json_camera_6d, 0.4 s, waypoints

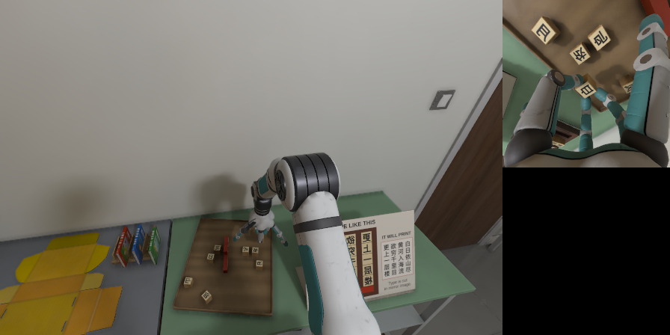R 40 284 982, 0 81 59, 11 -58 81, 29, tips 0 -21 146, 102 -33 138, 13 18 146, -14 19 146, -102 -34 138. Base. Camera 876, 0 -81 -58
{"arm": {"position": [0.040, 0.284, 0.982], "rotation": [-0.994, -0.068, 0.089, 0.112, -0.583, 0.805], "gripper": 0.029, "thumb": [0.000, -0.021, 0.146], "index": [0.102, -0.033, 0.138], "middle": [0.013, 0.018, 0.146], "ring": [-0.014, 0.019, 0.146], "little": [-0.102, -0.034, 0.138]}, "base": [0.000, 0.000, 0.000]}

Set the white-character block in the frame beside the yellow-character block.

{"arm": {"position": [0.095, 0.239, 0.990], "rotation": [-0.949, 0.183, -0.256, -0.315, -0.555, 0.770], "gripper": 0.014, "thumb": [0.000, -0.018, 0.145], "index": [0.102, -0.033, 0.138], "middle": [0.012, 0.016, 0.145], "ring": [-0.013, 0.018, 0.145], "little": [-0.102, -0.034, 0.138]}, "base": [0.000, 0.000, 0.000]}
